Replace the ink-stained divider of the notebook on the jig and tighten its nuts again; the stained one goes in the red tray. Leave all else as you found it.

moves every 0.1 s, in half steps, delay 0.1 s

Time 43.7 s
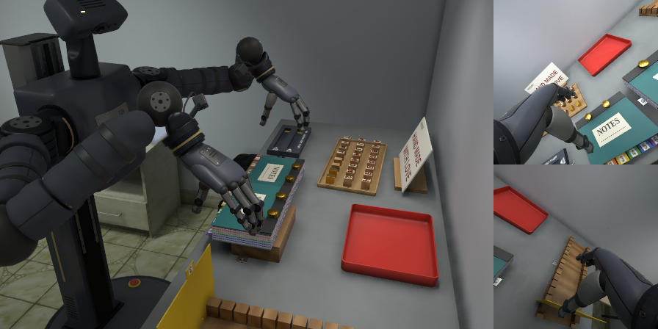C527 R491600414500600500592500461096t515488623i521606624m504606625r487607622l472604602e407593391 L525608539500600500408500539096t515512623i521394624m504394625r487393622l472396602e493596621

hold
R500496500 L500496500
R500486500e500486500 L500486500e500486500
R500472500e500470500 L500472500e500470500
R499458502e502462501 L498458499e501462498
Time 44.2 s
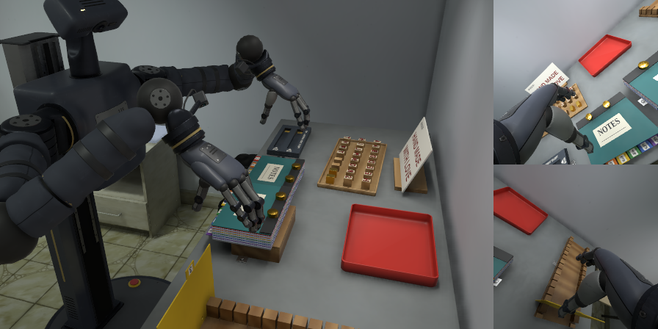C527 R491596414500600500592500461096t515488623i521606624m504606625r487607622l472604602e407589391 L525605539500600500408500539096t515512623i521394624m504394625r487393622l472396602e493593620

R497448501e504456501 L497448501e501456498
R500450500e502452501 L500450500e501454498
R500454500e500454500 L500454500e500454500
R500454500e500454500 L500456500e500456500
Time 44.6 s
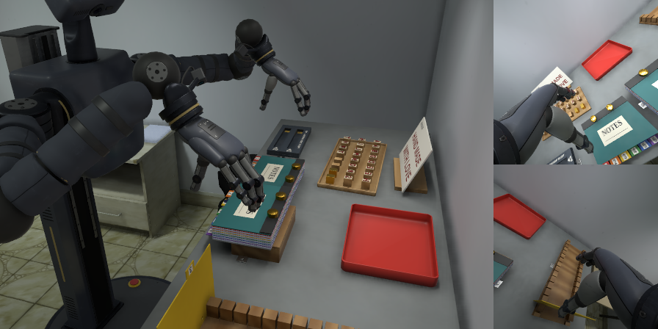C527 R491586414500600500592500461096t515488623i521606624m504606625r487607622l472604602e408580391 L525594539500600500408500539096t515512623i521394624m504394625r487393622l472396602e494583620

R500454500e500454500 L500454500e500454500
R500456500e498456499 L500456500e500456500
R500458500e498456499 L500458500e500456500
R500462500e500462500 L500462500e500460500
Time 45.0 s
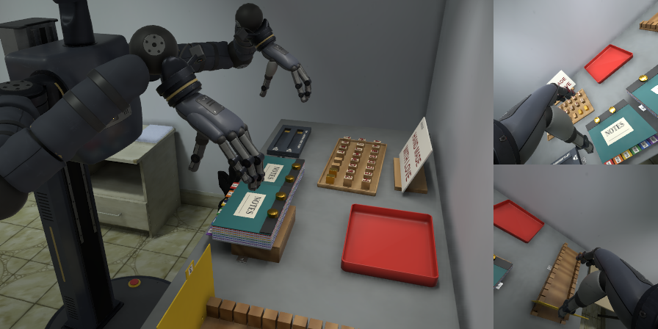C527 R491577414500600500592500461096t515488623i521606624m504606625r487607622l472604602e408572391 L525585539500600500408500539096t515512623i521394624m504394625r487393622l472396602e494576620

R500466500e500466500 L500464500e500464500
R500466500e500466500 L500464500e500466500
R500464500e498464499 L500464500e500464500
R500470500e498468499 L498472499e497468501
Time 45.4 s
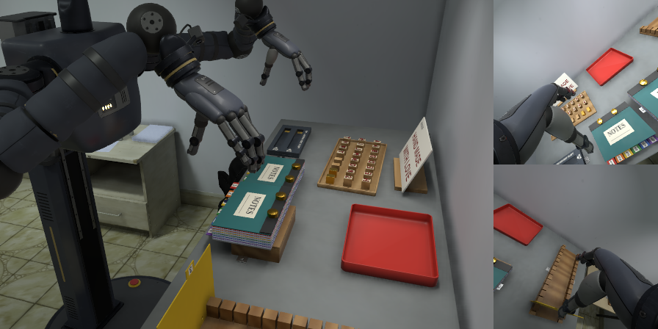C527 R491569414500600500592500461096t515488623i521606624m504606625r487607622l472604602e407564391 L525577539500600500408500539096t515512623i521394624m504394625r487393622l472396602e494568620

R498482499e496476499 L498484499e496476505
L500494500
hold
hold
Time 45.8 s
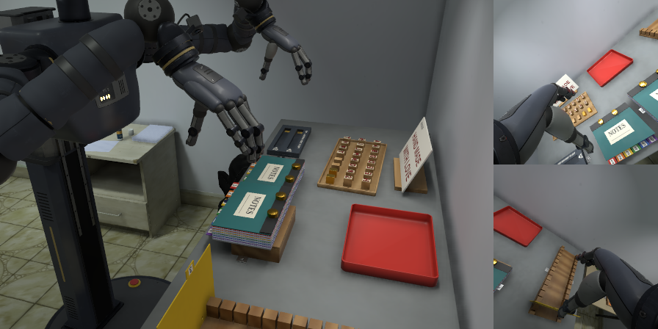C527 R491566414500600500592500461096t515488623i521606624m504606625r487607622l472604602e407559391 L525574539500600500408500539096t515512623i521394624m504394625r487393622l472396602e493563621

hold
hold
B500500502
B500500509
B500500519
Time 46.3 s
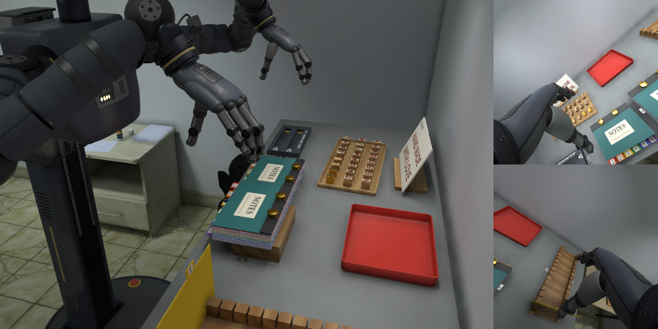C527 R491566414500600500592500462096t515488623i521606624m504606625r487607622l472604602e408559391 L525574540500600500408500538096t515512623i521394624m504394625r487393622l472396602e493563621

B500500529
R503498505 L501500504 B500500538
B500500547
L499500504 B500500555
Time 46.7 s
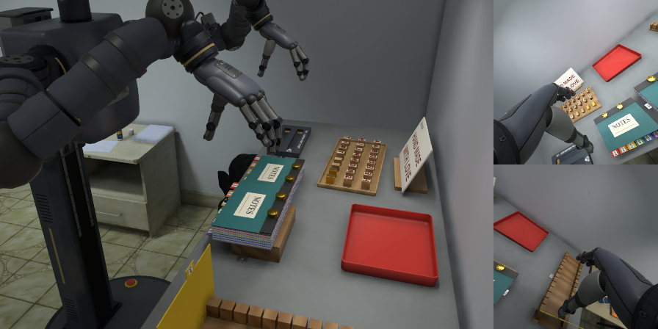C527 R502566425500600500596500471096t515488623i521606624m504606625r487607622l472604602e423559394 L523574553500600500404500529096t515512623i521394624m504394625r487393622l472396602e482563632

R501500503 B500500561
B500500567
B500500572
B500500577
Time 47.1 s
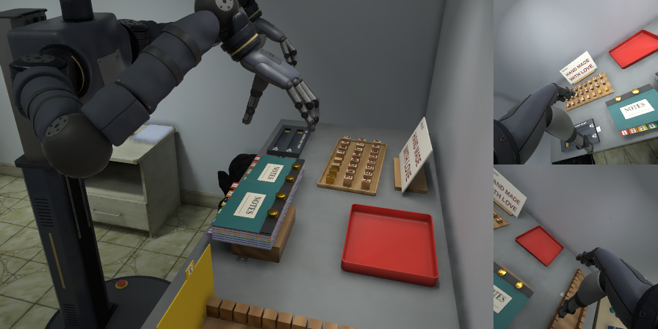C527 R519566449500600500599500489096t515488623i521606624m504606625r487607622l472604602e449559404 L516574578500600500401500511096t515512623i521394624m504394625r487393622l472396602e459563649

B500500580
B500500581
B500500581
B500500581
